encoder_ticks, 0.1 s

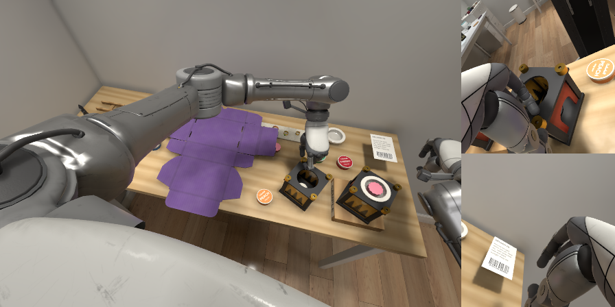R joints 12 43 -22 121 9 -67 42, 625 -336 992, 31 -5 -95, 95 0 31, 14, tips 16 29 122, 18 72 124, 7 47 80, -11 43 71. L joints 66 18 -67 71 104 -86 -91, 566 -42 904, 0 0 -100, 88 47 0, 12, tips 17 -32 122, 18 -71 124, 7 -49 68, -11 -47 60. Torso joints 825. Base. Head 24 56. Camera 121 27 1511, 51 23 -83, 40 -92 0
2181,2538,1800,3422,2148,1282,2529,14,16,29,122,18,72,124,7,47,80,-11,43,71,2803,2248,1285,2860,3236,1068,1017,12,17,-32,122,18,-71,124,7,-49,68,-11,-47,60,825,0,0,2048,2318,2685

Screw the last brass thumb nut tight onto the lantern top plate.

2181,2538,1800,3422,2148,1282,2529,14,16,30,123,18,72,124,7,47,80,-11,43,71,2805,2246,1286,2856,3237,1066,1017,11,17,-32,122,17,-71,124,7,-48,72,-11,-45,64,825,0,0,2048,2317,2685
